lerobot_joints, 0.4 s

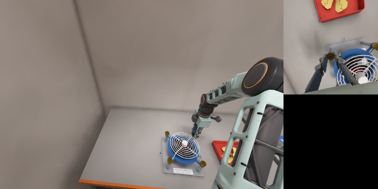R joints 31 42 18 101 -18 40 -97, 510 -152 918, 0 0 -100, -100 -7 0, 27. Torso joints 422. Base. Camera 7 144 1574, 81 9 -59, 11 -99 0
{"j1.pos": 31.0, "j2.pos": 41.6, "j3.pos": 17.6, "j4.pos": 101.2, "j5.pos": -18.2, "j6.pos": 40.2, "j7.pos": -97.3, "grip.pos": 20, "t1.pos": 422.0, "forward.pos": 0.0, "left.pos": 0.0, "turn_left.pos": 0.0}

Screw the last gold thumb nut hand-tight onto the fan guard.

{"j1.pos": 20.3, "j2.pos": 40.2, "j3.pos": 3.8, "j4.pos": 101.3, "j5.pos": -4.6, "j6.pos": 38.7, "j7.pos": -51.7, "grip.pos": 14, "t1.pos": 422.0, "forward.pos": -0.2, "left.pos": 0.1, "turn_left.pos": 0.0}
